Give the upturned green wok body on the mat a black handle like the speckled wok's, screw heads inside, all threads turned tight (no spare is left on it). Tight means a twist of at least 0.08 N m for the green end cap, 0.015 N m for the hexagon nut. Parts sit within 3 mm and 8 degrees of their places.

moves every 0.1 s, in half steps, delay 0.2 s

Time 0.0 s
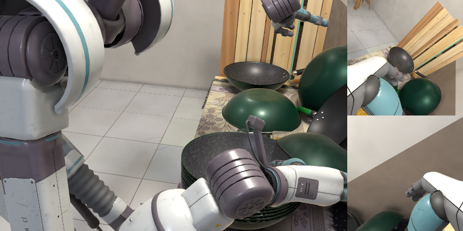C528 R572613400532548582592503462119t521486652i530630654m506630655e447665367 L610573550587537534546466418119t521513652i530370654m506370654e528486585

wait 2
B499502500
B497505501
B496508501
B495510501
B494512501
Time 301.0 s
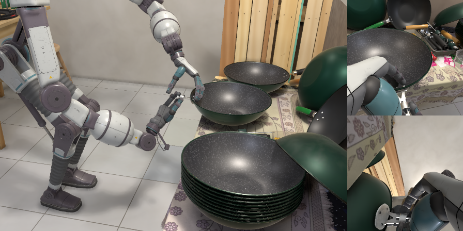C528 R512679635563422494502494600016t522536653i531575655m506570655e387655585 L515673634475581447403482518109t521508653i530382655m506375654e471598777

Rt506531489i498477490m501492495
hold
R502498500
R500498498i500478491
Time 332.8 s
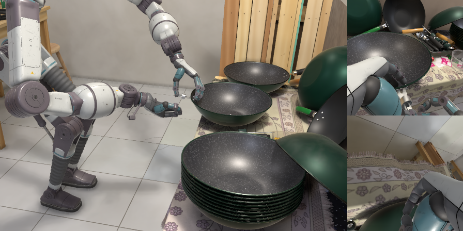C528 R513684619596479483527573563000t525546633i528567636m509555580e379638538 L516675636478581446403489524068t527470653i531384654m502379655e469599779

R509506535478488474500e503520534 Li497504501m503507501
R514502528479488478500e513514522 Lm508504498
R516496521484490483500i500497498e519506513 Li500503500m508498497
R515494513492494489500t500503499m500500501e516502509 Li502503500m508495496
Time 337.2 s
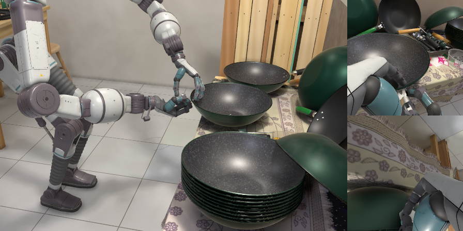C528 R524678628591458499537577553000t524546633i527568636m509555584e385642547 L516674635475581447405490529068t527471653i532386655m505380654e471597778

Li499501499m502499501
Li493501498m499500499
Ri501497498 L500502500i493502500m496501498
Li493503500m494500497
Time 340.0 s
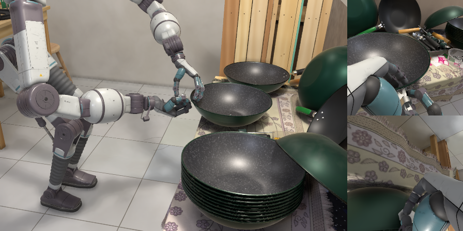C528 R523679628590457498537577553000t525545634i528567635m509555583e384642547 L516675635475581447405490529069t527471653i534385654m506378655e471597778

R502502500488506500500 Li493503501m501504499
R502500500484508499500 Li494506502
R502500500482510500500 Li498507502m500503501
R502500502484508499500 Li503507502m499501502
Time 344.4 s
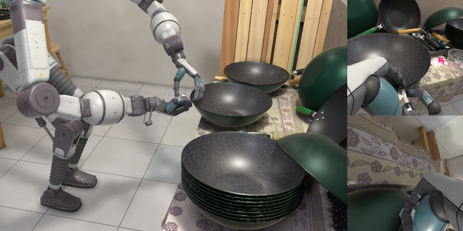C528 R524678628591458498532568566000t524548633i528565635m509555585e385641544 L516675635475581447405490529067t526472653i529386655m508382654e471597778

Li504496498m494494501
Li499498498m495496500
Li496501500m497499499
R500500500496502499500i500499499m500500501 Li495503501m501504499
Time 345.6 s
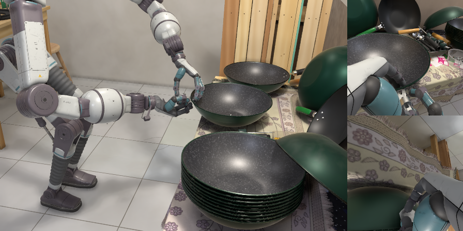C528 R524678627590457499537577552002t524542633i527575635m509555591e383644548 L516674635475581447405490529066t526471653i529387656m510383655e471597778

R504498501m499500503 Li503497498m492493500
R502498502 Li503497498m493494499
Rm500500502 Lm496496498
Li500501500m502501498
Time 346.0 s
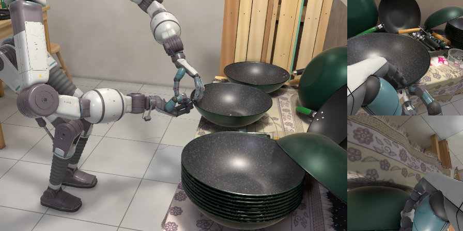C528 R524678628590457499537577553003t524542633i527575635m508554593e384644548 L516675635475581447405489529071t527470653i532383653m500375655e471597778

Rt500503500i500497500m501500500 Li497504502m505504500
Rt500505500i500495500m500500499 Li495507502m505504500
Rm500500499 Li494507502m505504501
Rt500504500i501495500 Li495508502m505506501
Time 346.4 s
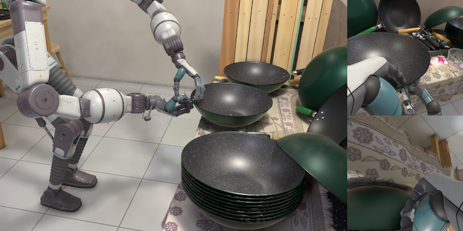C528 R524678628590457499537577553000t524544633i527573636m509554594e384644548 L516675635475581447405490529069t527470653i530384654m504377654e471597778

Rt500503500i501495500 Li498508502m505506502
Rt500503500i501495500 Li502508501
Rt500503500i500499500 Li505505500m499503501
Rt500499500i500499499 Li507499499m495500500
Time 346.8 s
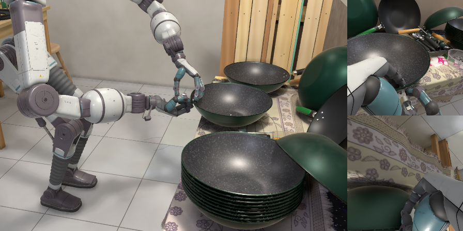C528 R524678628590457499537577553000t524548633i528567636m508554593e384644548 L516674635475581447405490529067t526471653i528386656m510381656e471597778

Rt500501499i500497498m500500498 Li508496498m493498498
Rm500499496 Li506496498m492497497
Li500498498m493498497
Rm500500496 Li495501500m497499498
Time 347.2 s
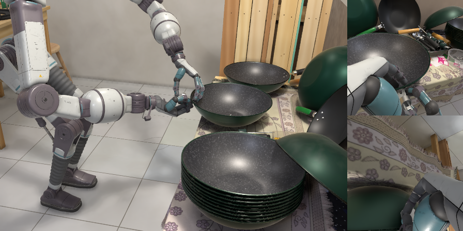C528 R524678628590457498537577553000t524548633i527567636m508554591e384644548 L516675635475581447405490529070t527470653i536383654m503378654e471597778

Rm500500497 Li494502501m503501501
Rm500500497 Li496503501m506502502
Rm500500498 Li496506502
Li496507502m506503502
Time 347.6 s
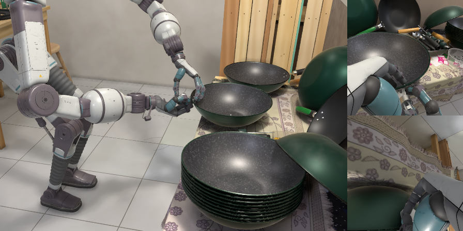C528 R525678628590457498537577553000t524547633i527567636m509554587e384644548 L516675635475581447405489529070t527470653i531383654m503377653e471597778

Li496507502m505505502
R500500500496504501500i500499499 Li498508501m504505502
R500502498482510500500t500501500i500499500 Li501509501m501504502
R496504499476510501500t500499500i500501500 Li503506500m497503500
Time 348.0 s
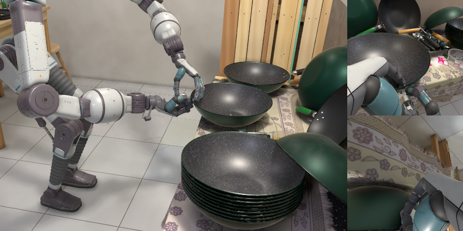C528 R525678627591458498537577551000t524548633i527567636m509554586e384644549 L516674635475581447405490529068t527471653i527385655m509380655e471597778

R487508498486506501500 Li505503500m493501499
R477512498t500498500i500502500 Li506500499m493499497
R467516498t500497500i499504500m500500502 Li505499499m492497497
R464516495503504504500t500494500i499507500m500500503 Li502499499m495497497
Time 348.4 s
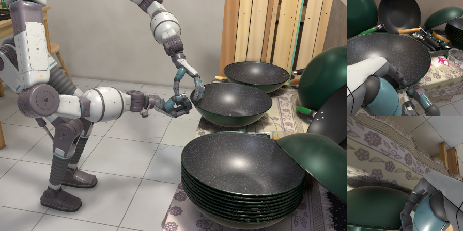C528 R522680627591458499539583540000t524547633i528568636m509554586e382644550 L516675635475581447405490529069t526472653i532386655m504380655e471597778

R474508481513508514500t500492500i499509500 Li497500499m500498498
R483500467521512522500t500494500m500500503 Li493501500m505500501
R488498460524514526500t500497500m500500503e497482466 Li493503501m506502502
R488498462524516526500m500500504e503478465 Li493506502
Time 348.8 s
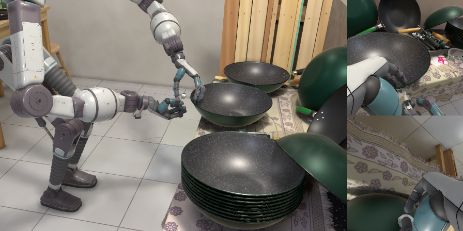C528 R515682622594469488533582547007t524539633i526577636m509554590e377644547 L516675635475581447405489529070t527470653i530383654m503377653e471597778

R490496461524516526500 Li495507502m502502502
R491490463525514525500 Li498508502m502503502
R495474462525514525500 Li503508501m501502501
R501456465524516526500 Li507508500
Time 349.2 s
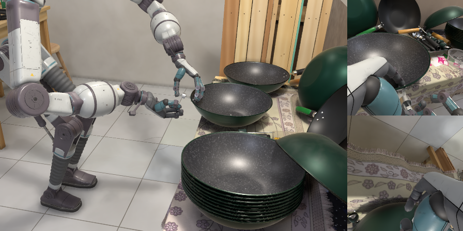C528 R513682614596488476524578557007t524538633i526578636m509554593e378638539 L516674635475581447405490529069t526471653i525385655m506379655e471597778

R504446467524516526500 Li507503500m499502499
R504440469524514526500 Li507501499m498501499
R506436468524514526500 Li505502499m497501499
R510440469524516526500 Li502502499m497500499
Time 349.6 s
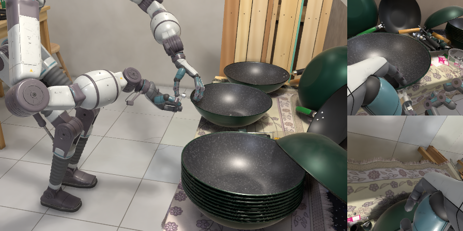C528 R513672607593512465516571569007t524538633i526578636m509554593e383631529 L516675635475581447405490529069t527471653i533385655m506379654e471597778

R520452480524516526500 Li496502500
R533464491525516525500 Li493501501m499501501
R545474503525516525500 Li493504502m502502502
R551482510524516526500 Li493506501m504502502
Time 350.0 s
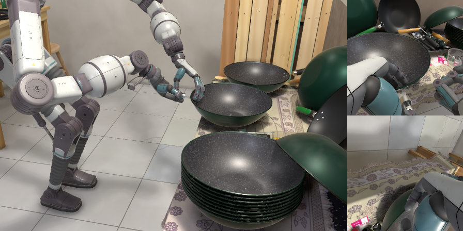C528 R516663602584536460512560579007t524538633i526578636m509554593e392625525 L516675635475581447405490529069t526471653i532385654m504378654e471597778

R554486514524514526500 Li494506501m505503502
R554486514524514528500 Li497506501m504503501
R556486513526514527500 Li501506501m502503500
R554488514525514525500 Li506505501m499501499
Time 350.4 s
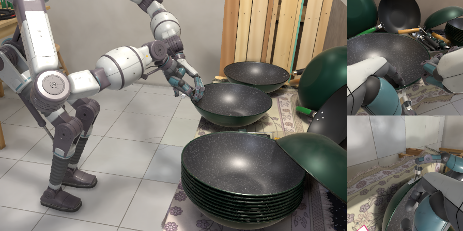C528 R526661605570559460510547588007t524538633i526578636m509554593e407624530 L516675635475581447405490529068t526471653i525385655m508379656e471597778

R553488512524516526500 Li507503500m497500499
R553488512524516526500 Li507501499m495499498
R555490511524514526500 Li507499499m494498498
R556504517524514526500 Li503500499m494499498
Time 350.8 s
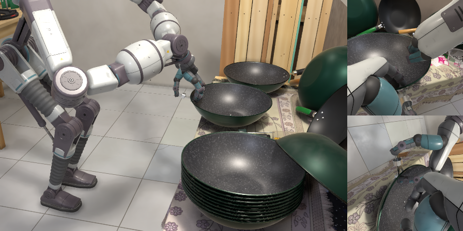C528 R537659608552578466513532594007t524538633i526578636m509554593e421623537 L516675635475581447405490529069t527471653i532385655m506379655e471597778

R560524527523514524500 Li498500499m497500499
R564546536523514524500 Li493502500m501502501
R567556542523514522500 Li493503501m506503503
R568564544521512522500 Li493507502m508506504
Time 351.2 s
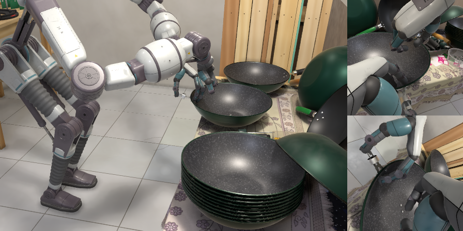C528 R549664614533592477518518597007t524538633i526578636m509554593e434623548 L516675635475581447405490529069t526470653i533384653m502378653e471597778

R568566544520512520500 Li493507502m507506504
R568566544520514520500 Li496507502m506507502
R566564542520514520500 Li500506501m502505499
R560562537518512519500 Li504504500m498501498
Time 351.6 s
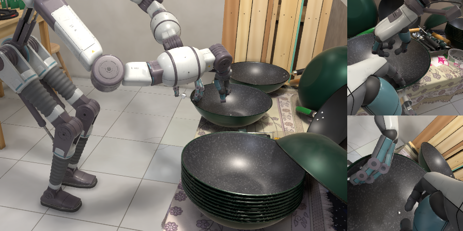C528 R563679624514599490526506596007t524538633i526578636m509554593e448621567 L516674635475581447405490529068t526471653i525386655m510381657e471597778

R548560527515510515500 Li504501499m496499498
R532556518510508510500 Li506498499m494497498
R518542511505504503500 Li507498498m493497497
R509526504500502500500 Lm493497498
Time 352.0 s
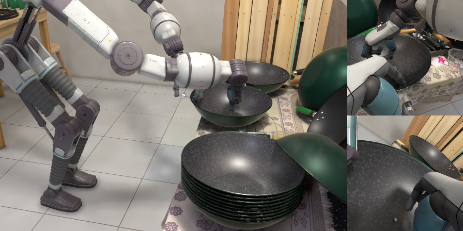C528 R573692631500600503533497594007t524538633i526578636m509554593e462612585 L516675635475581447405490529069t526472653i530385655m507379655e471597778

R504514501 Li502500499m495499499
R504506501 Li496502501m500501501
R504502499 Li492506502m504502501
Lm505502501
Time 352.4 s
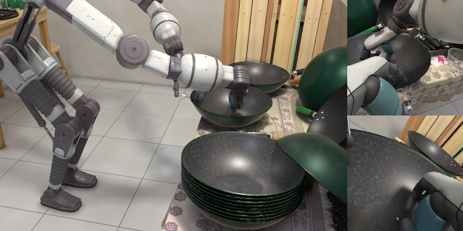C528 R574695632500600503533497594007t524538633i526578636m509554593e464610589 L516675635475581447405489529069t527470653i534384653m500377653e471597778

Li493507502m507503502
Li495507502m507504502
R498502500 Li498507501m507504502
R492506500 Li502507501m503503501
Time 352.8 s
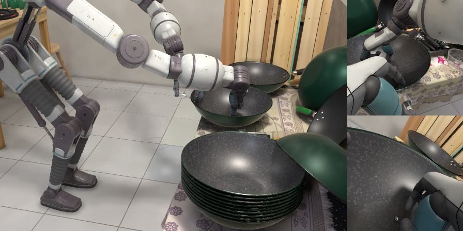C528 R575696632500600503533497594007t524538633i526578636m509554593e465610589 L516674635475581447405490529068t526471653i525385655m509380655e471597778

R485510497 Li506503500m498500500
R483512495 Li507499499m496499499
R483510497 Li508496498m494498498
R492506500 Li506496498m492499498
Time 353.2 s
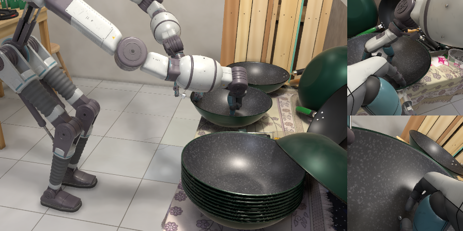C528 R572697632500600503533497594007t524538633i526578636m509554593e462613587 L516675635475581447405490529069t526471653i531385655m509379655e471597778

Li501498499m492500498
Li496501500m495502499
Li494503501m500503500
Lm507504502
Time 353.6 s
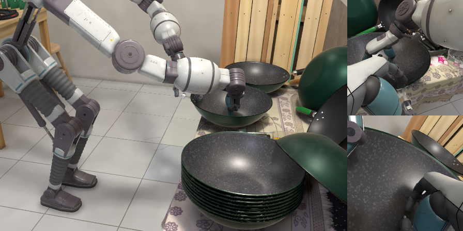C528 R571698632500600503533497594007t524538633i526578636m509554593e460614587 L516675635475581447405489529070t526470653i534382653m500378653e471597778

Li497504501m508505503
R500502500 Li497505502m507506504
Li497506502m507506503
R500502500 Li498507501
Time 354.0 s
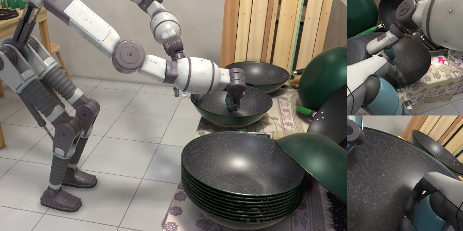C528 R571698632500600503533497594007t524538633i526578636m509554593e461614587 L516675635475581447405490529068t526471653i529385655m508379656e471597778

R500502500 Li500507500m501504499
R500504500 Li501504500m495500498
Li503502499m492496496
R500502500 Li503501499m492494496
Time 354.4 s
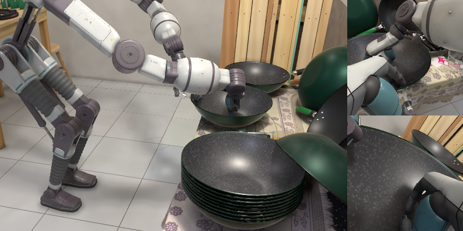C528 R571699632500600503533497594007t524538633i526578636m509554593e461614587 L516675635475581447405490529068t526471653i529386655m509380655e471597778

Li503500499m492495496
R500504500 Li502501500m497499499
Li500503501m502502502
R500504498 Li497504502m505504503
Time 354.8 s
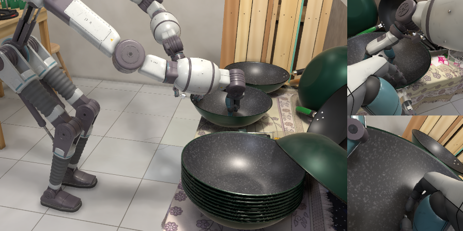C528 R571699632500600503533497594007t524538633i526578635m509554593e461614587 L516675635475581447405489529070t526470653i532384654m501375652e471597778

R500500500 Li495506502
Li494507502m503502501
Li495508501m503503501
Li498508500m503503501
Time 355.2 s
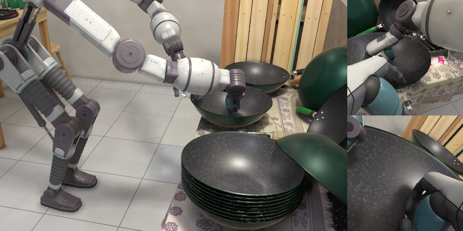C528 R571699632500600503533497594007t524539633i526578636m509554593e461614587 L516674635475581447405490529069t526471653i528385655m505378654e471597778

Li501502499m500501500
Li505498499m498500500
R500502498t500504500i500497500 Li507498498m496499499
Rt500506500i500495500 Li507500499m496499499
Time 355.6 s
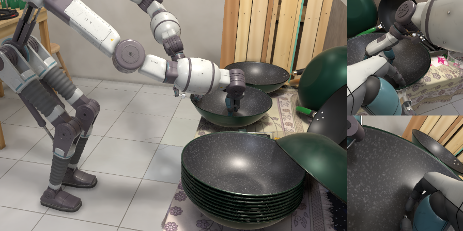C528 R571699632500600503533497594007t524539633i526578636m509554593e461614587 L516675635475581447405490529069t526471653i528385654m507379655e471597778

Li506501499m496500499
Ri500495500 Li501503501m499501500
Rt500502500i500495500 Li495505502m502503501
Rt500502500i500495500 Li492506502m505505502
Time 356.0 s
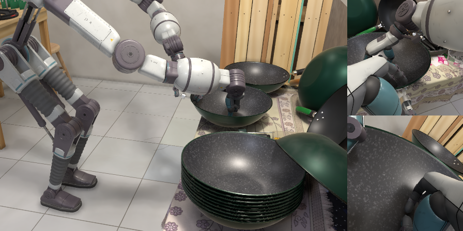C528 R571699631500600503533497594000t524544633i527573635m509554593e461614587 L516675635475581447405490529069t526470653i536385653m503377654e471597778

Rt500503500i500495500 Li493507502m507506502
Rt500504500i500495500 Li493507501m506506502
Rt500500499i500499500 Li494506501
Rt501502498i501498498m500500498 L498504500i497505500m499502500
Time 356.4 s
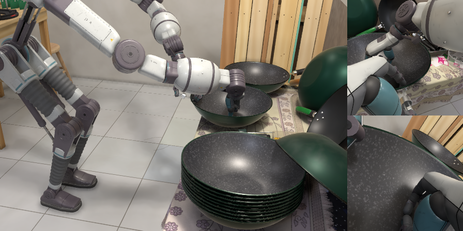C528 R571699632500600503533497594000t524546634i527568636m509554593e461614587 L516674635475581447405490529067t526471653i528386655m510381656e471597778

Rt501503497i501497497m500499496 Li501504500m495499499
Rt501504498 Li504501499m496498498
Rt501505498i501496498m500500496 Li507499499m495497498
Rm500500496 Li507498499m495497498
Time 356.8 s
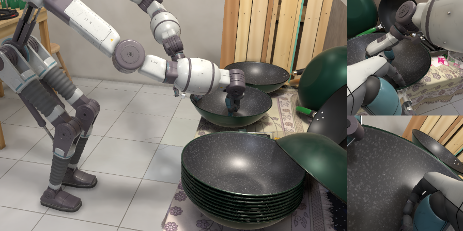C528 R571699631500600503533497594000t524545633i528568635m509553589e461614587 L516675635475581447405490529069t526471653i528386654m506379654e471597778

R500500500m500500496 Li507499499
R500496500i500496498m500500496 Li503501500m499500500
R500492500 Li498503501m503502501
R500490500m500500496 Li492505502
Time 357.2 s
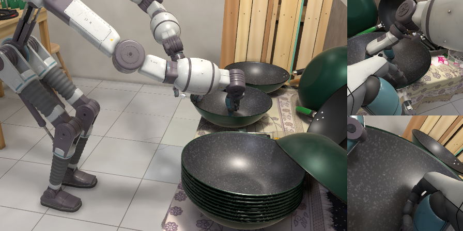C528 R571699631500600503533497594000t524546633i528568635m509554585e461614587 L516675635475581447405489529070t526470653i536384653m502377653e471597778

R500490502 Li492506502m505504502
Rt501504499i501496499m500500497 Li493507502m506505502
Rt500502499i500498499m500502499 Li494508501m505506502
Rm500501501 Li497508500
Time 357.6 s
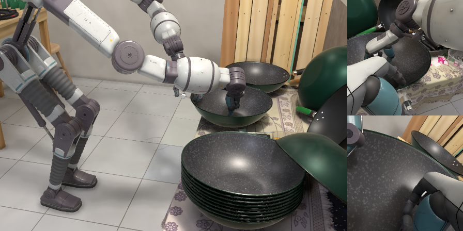C528 R571697632500600503533497594000t524546633i527568635m509554581e460615586 L516674635475581447405490529068t526471653i528385655m508379655e471597778

Rm500501503 Li501503500m498502500
R495486495500498498500m500500503 Li505499499m497499499
R483454487495496493500 Li508497499m496498499
R469430476489492486500 Li508495498m495497498
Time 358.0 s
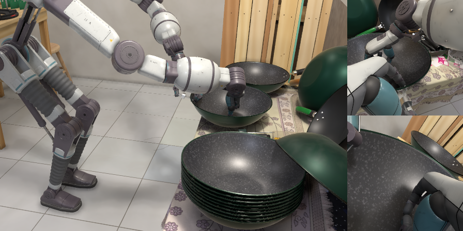C528 R570696631501600503533497594000t524546633i527568635m509555583e459615585 L516675635475581447405490529068t526472653i528386655m508381655e471597778

R453426467484490481500m500500502 Li507498498m494498498
R441430461480488480500 Li501500500
R439434459480486480500t501503499i501497499m500499500 Li496503501m498502499
R438434457479486478500m500500498 Li494503501m503504501
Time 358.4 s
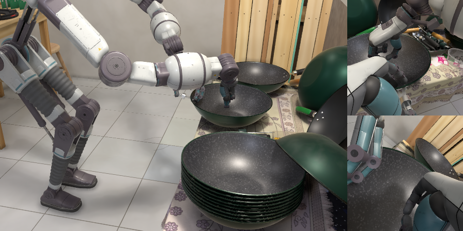C528 R562680624515598491527505596000t524546633i527568635m509555585e446623567 L516675635475581447405490529070t526470653i536382653m502377653e471597778

R440434455479486478500t501504498i501496498m500500497 Li495503501m507506502
R440436457480486480500m500501497 Li494504501m507507504
R441442459480486480500m500501497 Li495506502m507507504
R442456465479486478500m500501497 Li496507501
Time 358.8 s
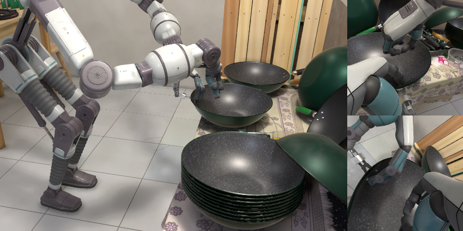C528 R549665614533592478519516597000t524546633i528568636m509555582e433624549 L516675635475581447405490529068t526470653i529384654m507379655e471597778

R448476474477486476500 Li500507501m500505501
R449496482477486476500 Li503506500m496503498
R450508485477486476500 Li505504500m492497497
R449512488477486476500 Li507501499m492494496
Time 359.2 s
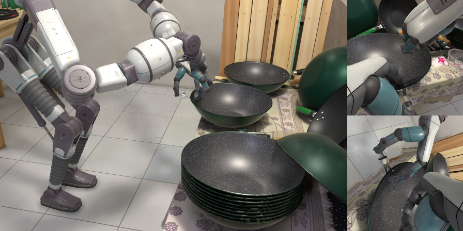C528 R538659608552579468513530595000t524546633i528568636m509556579e421624538 L516674635476581447405490529067t526472653i528387655m509381657e471597778

R449512488479486476500 Li507501499m492494496
R451512487479488476500 Li504500499m497496497
R451512487477488476500 Li499500500m502501501
R451512487477486476500 Li493500501m505503502
